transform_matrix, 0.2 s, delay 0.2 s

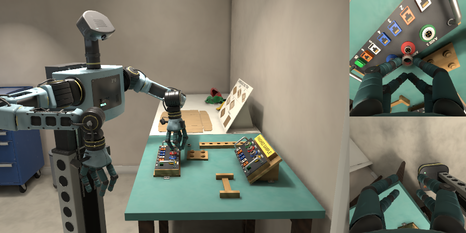R 364 -390 111, 0 0 -100, -99 11 0, 38, tips 18 -27 131, 19 27 131, -19 26 131, -19 -26 131. L 404 106 78, 10 -3 -99, 27 96 0, 20, tips 18 17 131, 19 -19 131, -19 -7 131, -19 6 131. Base. Camera 951 -1045 561, -42 87 -26, 90 43 -3
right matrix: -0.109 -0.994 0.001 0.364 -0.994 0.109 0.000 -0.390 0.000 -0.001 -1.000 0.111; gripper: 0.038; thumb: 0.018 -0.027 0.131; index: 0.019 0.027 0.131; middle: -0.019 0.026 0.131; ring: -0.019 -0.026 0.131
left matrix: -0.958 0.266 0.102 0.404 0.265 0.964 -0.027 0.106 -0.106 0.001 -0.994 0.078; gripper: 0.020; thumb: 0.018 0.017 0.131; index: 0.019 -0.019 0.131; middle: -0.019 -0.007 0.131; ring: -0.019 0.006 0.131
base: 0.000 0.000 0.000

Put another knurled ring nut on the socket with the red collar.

right index: 0.019 0.028 0.131; middle: -0.019 0.027 0.131
left matrix: -0.959 0.265 0.102 0.395 0.264 0.964 -0.027 0.109 -0.106 0.001 -0.994 0.075; gripper: 0.006; thumb: 0.018 0.014 0.130; index: 0.019 -0.014 0.130; middle: -0.019 -0.003 0.129; ring: -0.019 0.003 0.129
